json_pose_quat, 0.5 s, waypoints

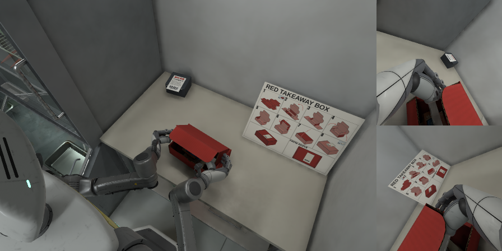R 577 -147 930, 84 44 -33, 37 -90 -25, 39, tips 14 23 134, 25 79 136, 7 79 135, -11 80 131. L 576 77 930, 84 -42 -33, -35 -90 25, 0, tips 17 -40 135, 26 -54 136, 6 -57 135, -12 -56 131. Base. Camera 119 -300 1827, 48 32 -82, 53 -85 -2
{"right": {"position": [0.577, -0.147, 0.930], "rotation": [0.213, -0.810, -0.084, -0.540], "gripper": 0.039, "thumb": [0.014, 0.023, 0.134], "index": [0.025, 0.079, 0.136], "middle": [0.007, 0.079, 0.135], "ring": [-0.011, 0.080, 0.131]}, "left": {"position": [0.576, 0.077, 0.930], "rotation": [0.206, 0.812, -0.080, 0.541], "gripper": 0.000, "thumb": [0.017, -0.040, 0.135], "index": [0.026, -0.054, 0.136], "middle": [0.006, -0.057, 0.135], "ring": [-0.012, -0.056, 0.131]}, "base": [0.000, 0.000, 0.000]}

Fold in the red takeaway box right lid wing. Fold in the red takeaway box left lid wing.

{"right": {"position": [0.535, -0.160, 0.936], "rotation": [0.180, -0.826, -0.134, -0.517]}, "left": {"position": [0.575, 0.077, 0.930], "rotation": [0.210, 0.811, -0.079, 0.541], "thumb": [0.018, -0.063, 0.127], "index": [0.023, -0.044, 0.132], "middle": [0.006, -0.054, 0.134], "ring": [-0.012, -0.051, 0.129]}}
